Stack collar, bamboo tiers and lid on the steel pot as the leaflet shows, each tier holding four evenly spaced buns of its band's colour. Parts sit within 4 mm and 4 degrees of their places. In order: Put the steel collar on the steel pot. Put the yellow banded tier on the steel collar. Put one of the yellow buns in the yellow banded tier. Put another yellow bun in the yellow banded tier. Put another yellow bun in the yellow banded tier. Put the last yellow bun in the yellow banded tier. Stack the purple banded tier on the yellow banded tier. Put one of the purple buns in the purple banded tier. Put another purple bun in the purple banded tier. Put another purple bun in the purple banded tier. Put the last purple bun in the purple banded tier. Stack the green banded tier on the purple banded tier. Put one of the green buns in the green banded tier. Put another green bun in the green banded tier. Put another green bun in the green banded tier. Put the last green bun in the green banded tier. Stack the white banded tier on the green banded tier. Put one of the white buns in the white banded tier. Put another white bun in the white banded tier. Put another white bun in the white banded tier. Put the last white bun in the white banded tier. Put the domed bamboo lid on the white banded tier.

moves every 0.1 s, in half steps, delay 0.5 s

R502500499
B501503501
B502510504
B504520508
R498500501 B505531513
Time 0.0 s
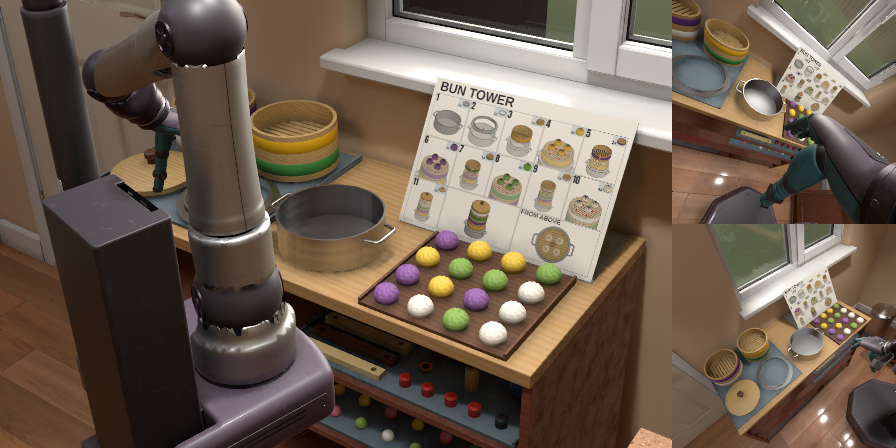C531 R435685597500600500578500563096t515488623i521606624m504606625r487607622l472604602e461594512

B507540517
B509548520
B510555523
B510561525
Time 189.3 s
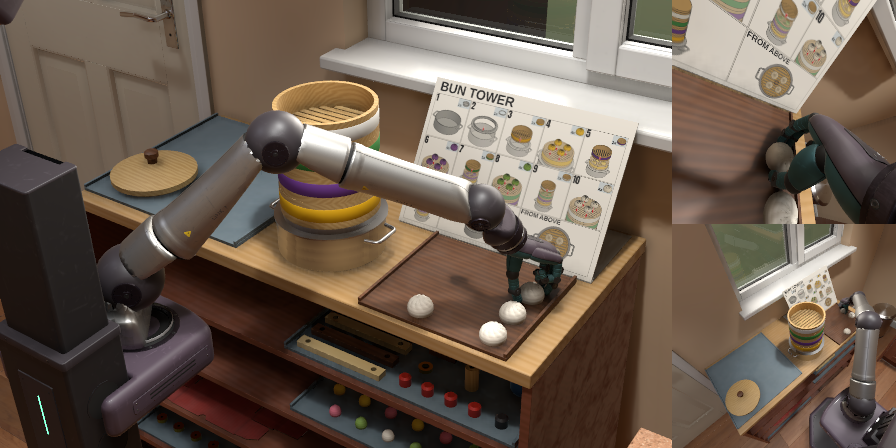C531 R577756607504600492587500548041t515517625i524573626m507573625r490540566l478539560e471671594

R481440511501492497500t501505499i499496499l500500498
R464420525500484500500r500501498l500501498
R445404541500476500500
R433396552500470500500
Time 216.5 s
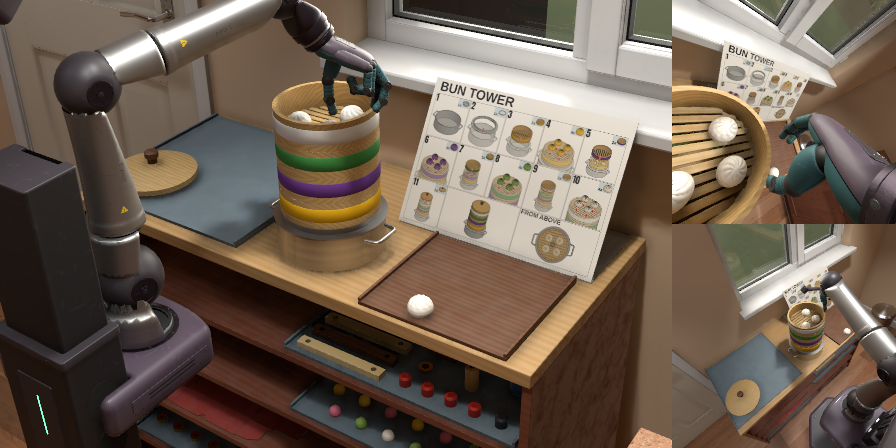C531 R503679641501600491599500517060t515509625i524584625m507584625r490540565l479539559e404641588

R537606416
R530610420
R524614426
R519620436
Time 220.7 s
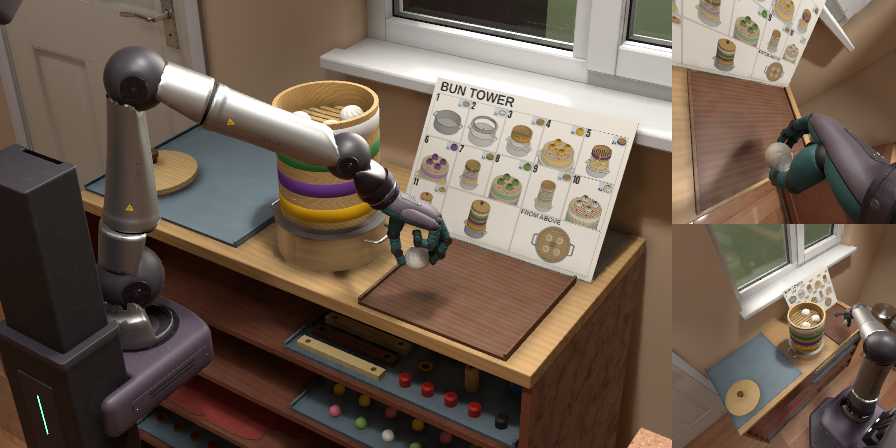C531 R526730605502600491599500516037t515519624i524572625m507571625r490541560l479540555e418642595

R466392582
R460398587
R453408594
R444420599
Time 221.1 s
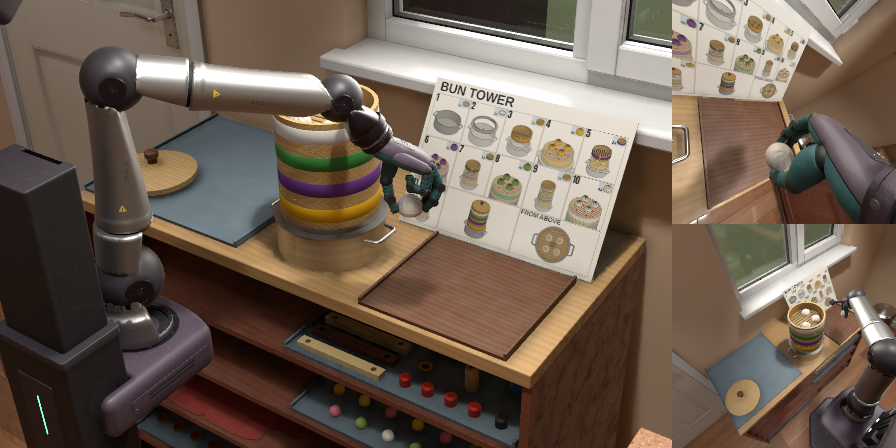C531 R524709613502600491599500516036t515519624i524571625m507571625r490542560l478540554e411641593

R435438604
R428456608
R423474611
R421490615
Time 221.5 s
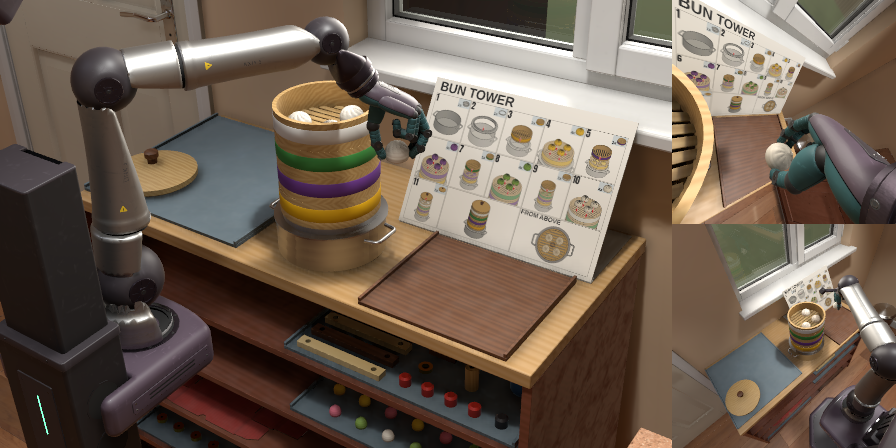C531 R519690626502600491599500516036t515520624i524571625m507571625r490542560l478540554e408641592

R420502613
R422510609
R430514598
R440514583t501506500r500500499
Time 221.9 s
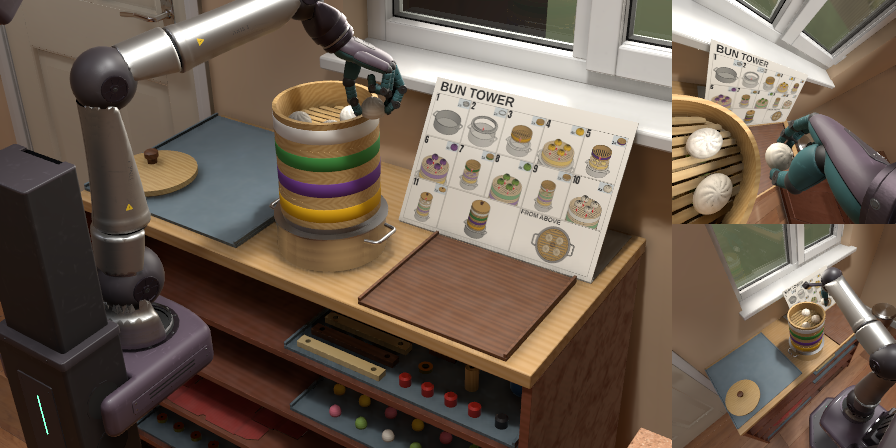C531 R508678644502600491599500516036t515520624i524571625m507571625r490542560l478540554e408641592

R455510558
R472506532
hold
R497500499501498502500
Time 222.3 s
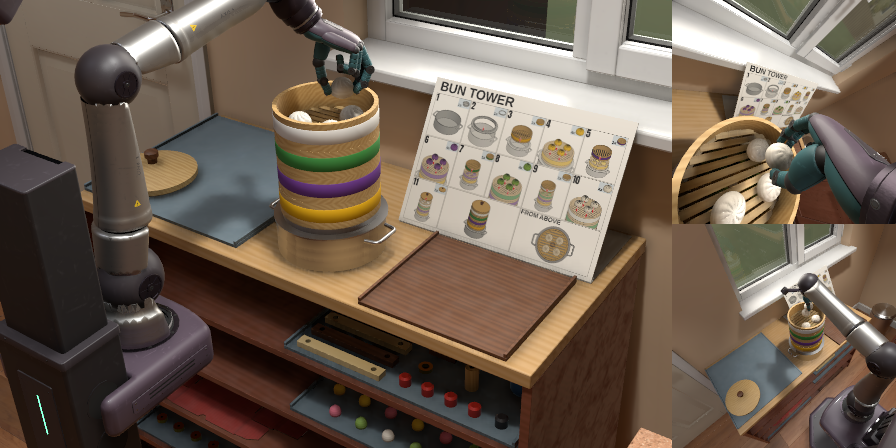C531 R497677661502600491599500516036t515520624i524571625m507571625r490542560l478540554e410641595

hold
hold
R501498497
R501502497
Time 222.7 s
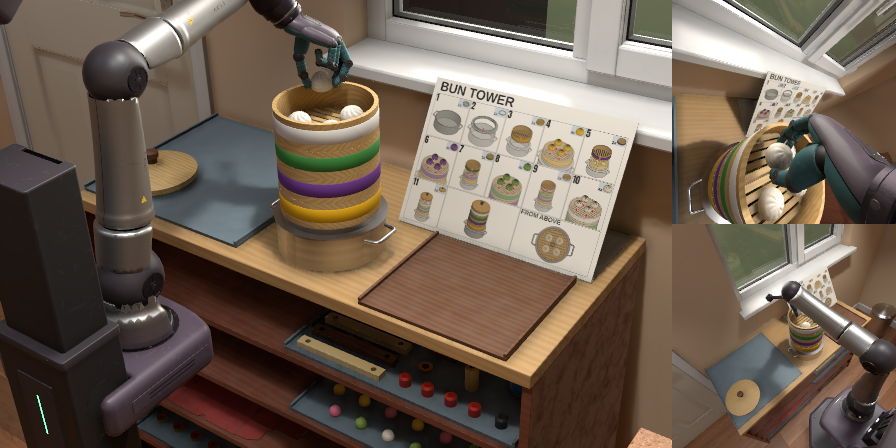C531 R487680676502600491599500516036t515520625i524571625m507571625r490542559l478540554e411642599

R502522496
R503546494
R503562494
R501564495
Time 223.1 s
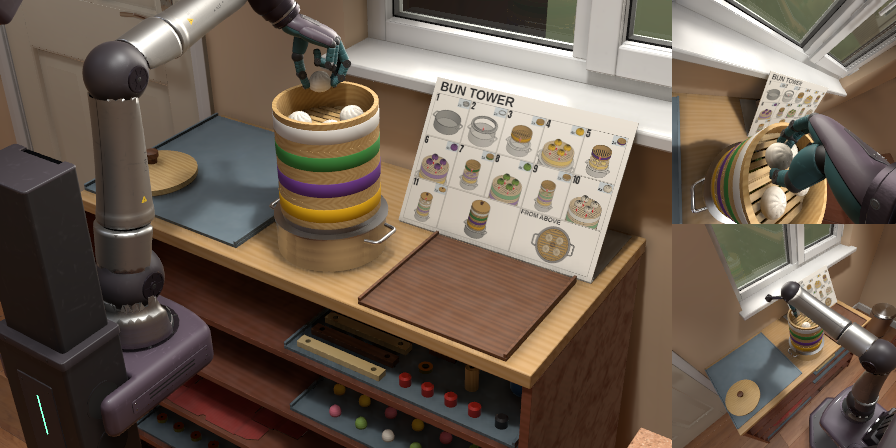C531 R486680676501600491599500517035t515520625i524571625m507571625r490542559l478540554e411642599

R501550497
R501534497
hold
hold
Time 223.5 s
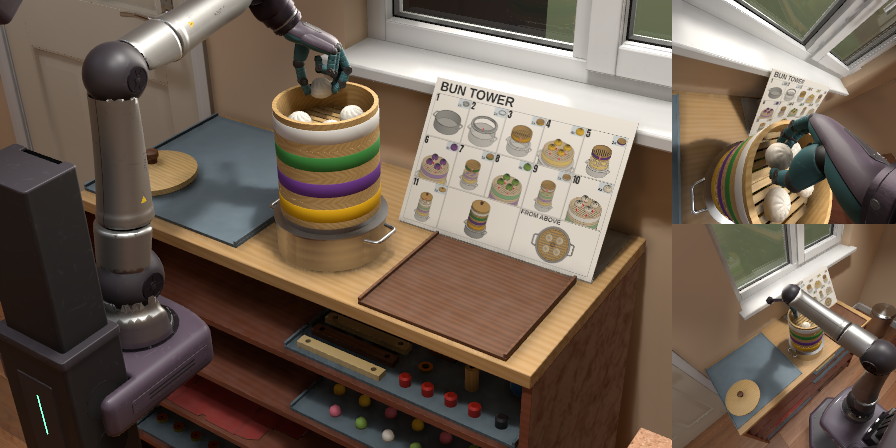C531 R487684676501600491599500517035t515520625i524571625m507571625r490542559l478540554e411642599

hold
hold
Rt501503500i500499500m500499500
R499496498t499500500i500499500m500499500
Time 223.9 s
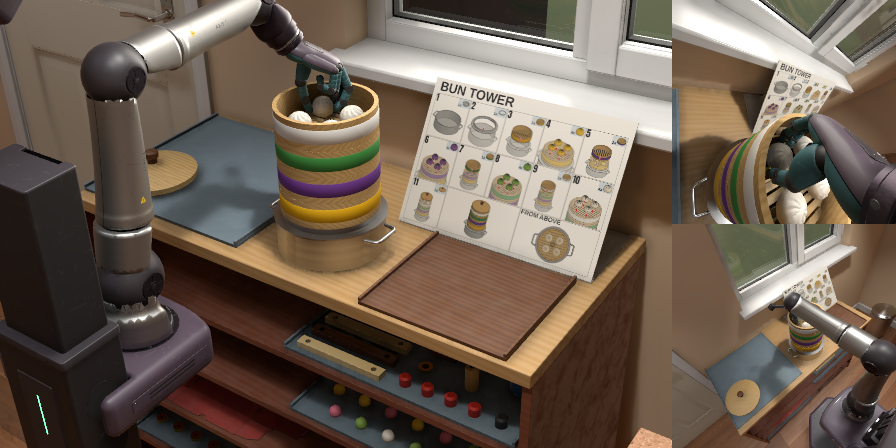C531 R487693676501600491599500517035t515520625i524571625m507571625r490542559l478540554e411641598

R499494498t500498500i500502500m500502500
R499490498t500496500i500504500m500505500
R501476497t500492500i500509500m500509500r500500502l500500501
R496460498t500494499i500507500r500500503l501499503
R479436503t500497499r500500503l501498503
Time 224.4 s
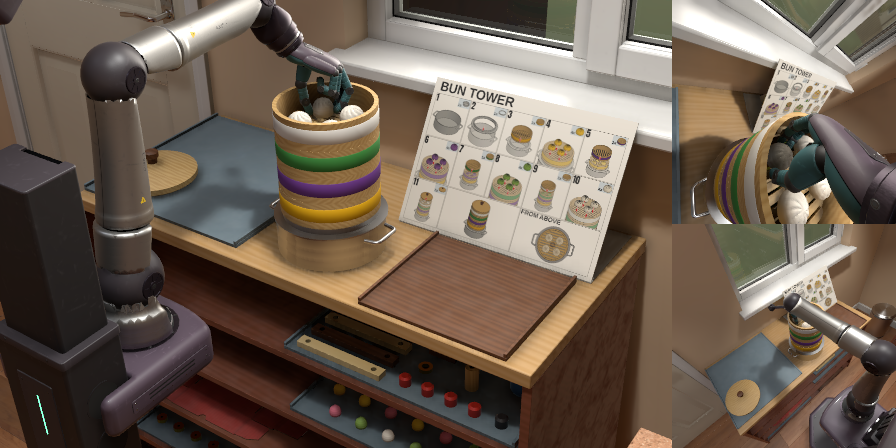C531 R487693675501600491599500517036t515520625i524571625m507571625r490542559l478540554e411641598

R456422512502498499500r500500503l501499503
R427426526503496501500
R407446540r500500502l500500502
R394484552503498501500r500500502
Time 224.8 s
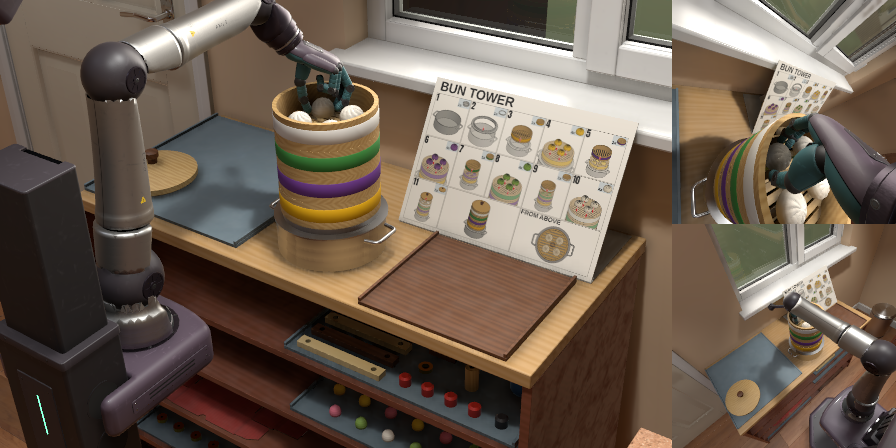C531 R487692676501600491599500517044t515516625i524575625m507575625r490542559l478540554e411641598

R387518560
R386544563503500501500r500499501
R389560564r500499501
R394568564503500501500
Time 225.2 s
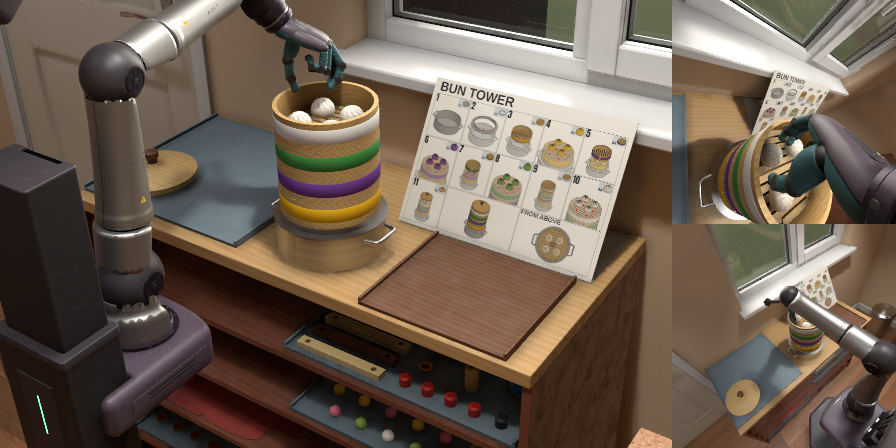C531 R481680678502600492598500517052t515513624i524580625m507580625r490541563l479539558e410641598

R396574564
R398576563503500501500e509508548
R397576562503502501500
R399576561504502502500
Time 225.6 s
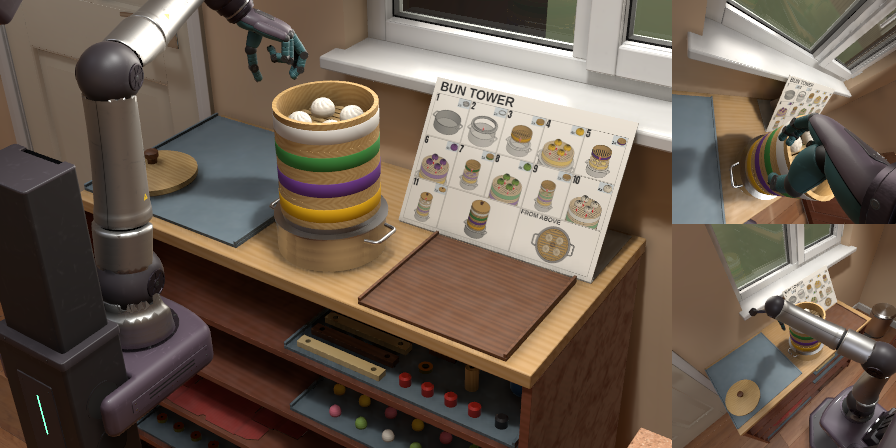C531 R462681688501600493598500518052t515513624i524580625m507580625r490541565l479539559e409641599

R399576561
R399576561504500502500
R399576561
R399576561503500501500
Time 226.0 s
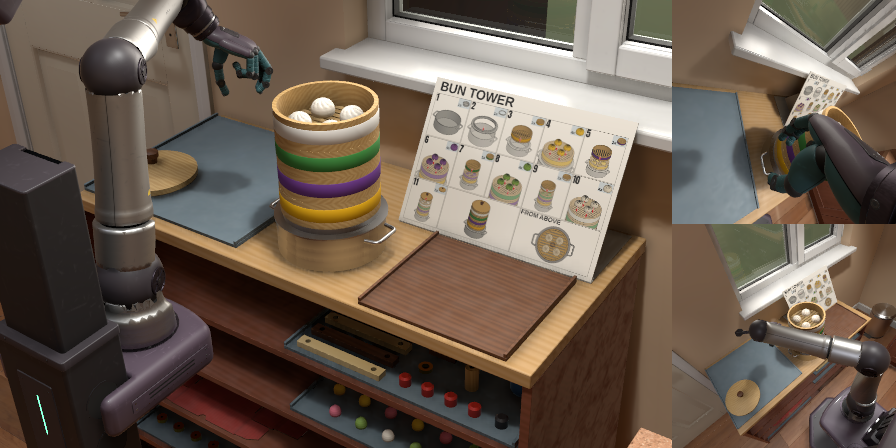C531 R444693699501600494598500518052t515513624i524580625m507580625r490540566l479539559e409642605

R400576562503502501500
R400576562504502500500
R400576562
R397576562
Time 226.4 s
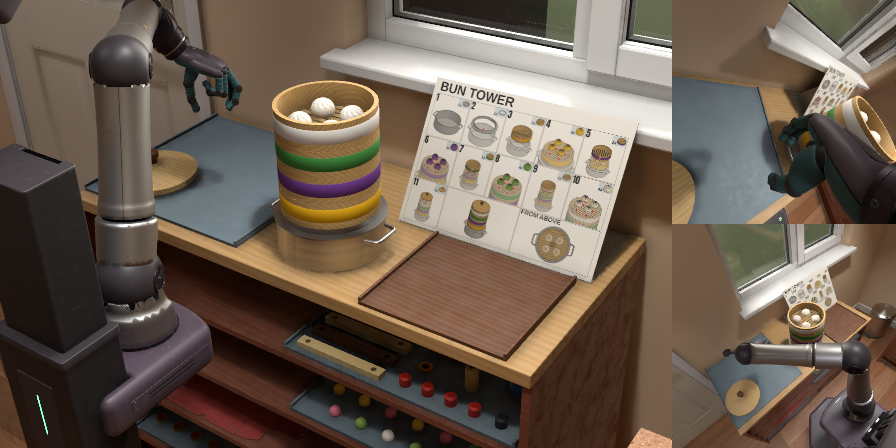C531 R427706710501600496599500517052t515513624i524580625m507580625r490540566l479539559e410645617

R400574560503500501500e458564584
R411566554e461562573
R428556544504502502500
R455534526
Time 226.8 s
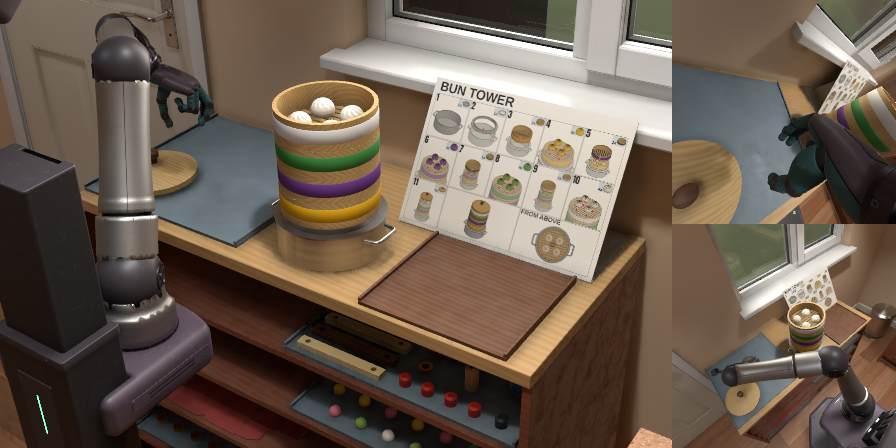C531 R410719721501600497599500516052t515513624i524580625m507580625r490540566l479539559e406651631

R478516510503500501500
hold
hold
hold
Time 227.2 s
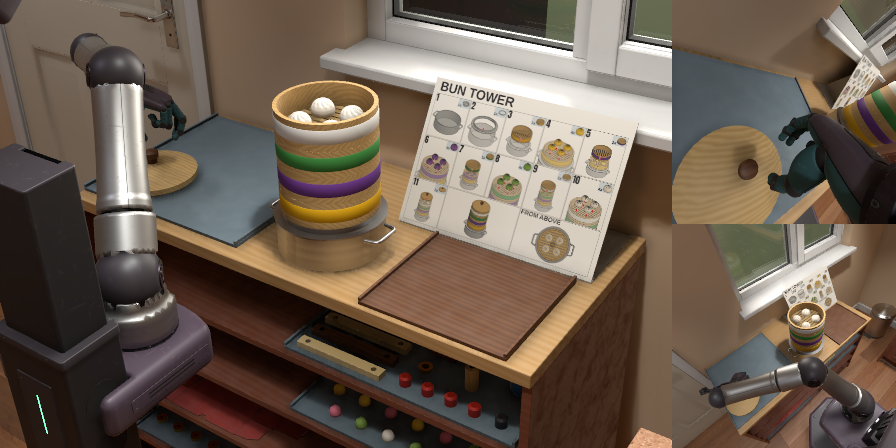C531 R393732732501600498599500516052t515513624i524580625m507580625r490540566l479539559e399661645

R502516499t500505500i500495500m500495500
R500534500
R502542499t500505500i500495500m500495500
R501532497t500504500i499495500m500495500
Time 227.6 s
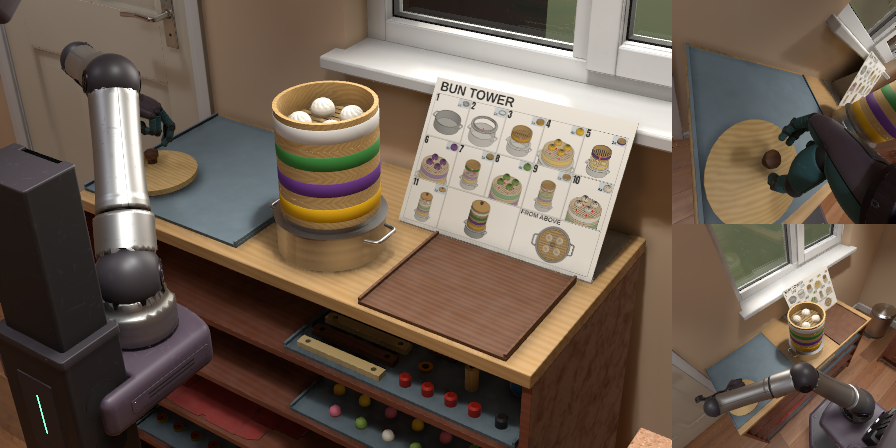C531 R387737736500600500599500516052t515513624i524580625m507580625r490540566l479539559e396666650

R501518497t500504500i500495500m500495500
Ri500495500m500495500
Rt500503500i500496500m500495500
Rt500503500i500496500m500495500
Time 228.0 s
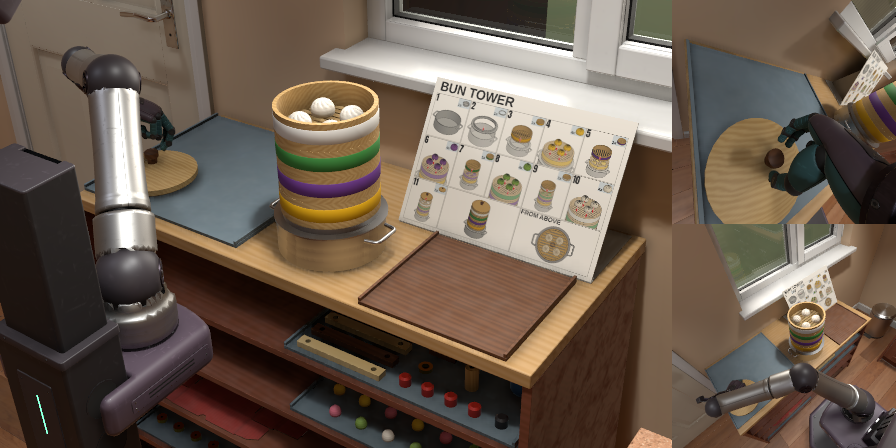C531 R387740736500600500599500516044t515517624i524576625m507576625r490540566l479539559e396666650

Rt500503500i500496500m500495500
Rt500504500i500496500m499500500
Rt500504500i500496500m500501500
Rt500499500i500498500
